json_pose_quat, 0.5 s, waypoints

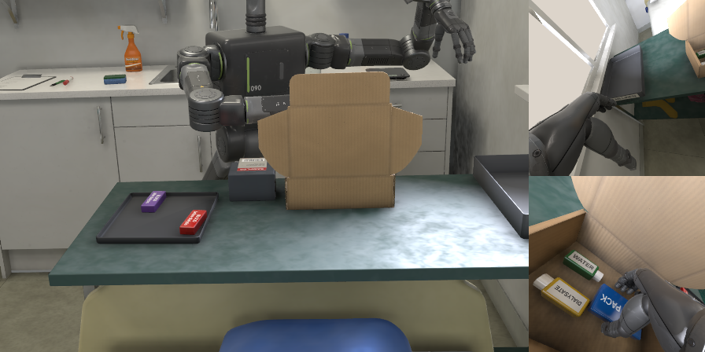R 556 -65 25, 0 0 -100, 87 -49 0, 70, tips 15 4 124, 21 88 126, 3 89 125, -12 89 122, -27 89 109. L 422 433 299, 0 0 -100, -100 0 0, 96, tips 15 12 123, 21 -106 124, 4 -106 125, -13 -107 122, -28 -104 102. Base. Camera 2008 -948 628, -85 41 -32, 45 89 -4
{"right": {"position": [0.556, -0.065, 0.025], "rotation": [0.000, 0.862, 0.507, -0.002], "gripper": 0.070, "thumb": [0.015, 0.004, 0.124], "index": [0.021, 0.088, 0.126], "middle": [0.003, 0.089, 0.125], "ring": [-0.012, 0.089, 0.122], "little": [-0.027, 0.089, 0.109]}, "left": {"position": [0.422, 0.433, 0.299], "rotation": [0.002, 0.707, -0.707, 0.000], "gripper": 0.096, "thumb": [0.015, 0.012, 0.123], "index": [0.021, -0.106, 0.124], "middle": [0.004, -0.106, 0.125], "ring": [-0.013, -0.107, 0.122], "little": [-0.028, -0.104, 0.102]}, "base": [0.000, 0.000, 0.000]}

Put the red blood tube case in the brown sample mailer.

{"right": {"position": [0.553, -0.071, 0.100], "rotation": [0.000, 0.857, 0.515, -0.002], "index": [0.021, 0.088, 0.125], "middle": [0.004, 0.089, 0.125], "little": [-0.028, 0.091, 0.108]}, "left": {"position": [0.422, 0.434, 0.299]}}
